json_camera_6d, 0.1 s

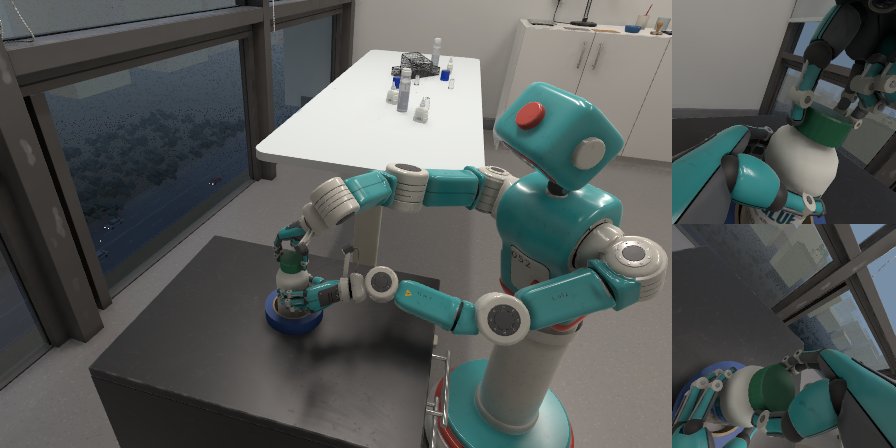R -78 66 757, -4 85 53, -83 -32 45, 40, tips 10 6 82, 16 56 83, 4 55 83, -6 26 38, -14 27 35. L -80 113 782, -78 -13 61, 60 -40 69, 53, tips 10 3 82, 14 -59 83, 3 -60 83, -8 -60 80, -18 -57 73. Camera 591, 4 -85 -53
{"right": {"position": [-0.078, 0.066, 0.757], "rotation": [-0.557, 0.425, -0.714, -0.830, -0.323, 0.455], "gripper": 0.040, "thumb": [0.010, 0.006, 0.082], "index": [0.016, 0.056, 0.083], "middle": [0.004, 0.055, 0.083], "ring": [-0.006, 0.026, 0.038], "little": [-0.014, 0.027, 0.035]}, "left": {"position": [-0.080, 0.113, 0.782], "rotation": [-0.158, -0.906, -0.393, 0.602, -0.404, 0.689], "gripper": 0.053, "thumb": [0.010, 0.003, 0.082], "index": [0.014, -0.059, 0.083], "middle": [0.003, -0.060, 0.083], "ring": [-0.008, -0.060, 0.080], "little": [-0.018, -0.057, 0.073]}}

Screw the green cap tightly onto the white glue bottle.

{"right": {"position": [-0.079, 0.066, 0.757], "rotation": [-0.557, 0.426, -0.713, -0.830, -0.322, 0.456], "gripper": 0.054, "thumb": [0.010, -0.002, 0.081], "index": [0.016, 0.062, 0.083], "middle": [0.004, 0.062, 0.083], "ring": [-0.006, 0.026, 0.039], "little": [-0.014, 0.027, 0.035]}, "left": {"position": [-0.079, 0.113, 0.781], "rotation": [-0.157, -0.905, -0.395, 0.601, -0.405, 0.689], "gripper": 0.038, "thumb": [0.011, -0.035, 0.078], "index": [0.014, -0.038, 0.080], "middle": [0.002, -0.048, 0.081], "ring": [-0.008, -0.054, 0.080], "little": [-0.018, -0.056, 0.073]}}
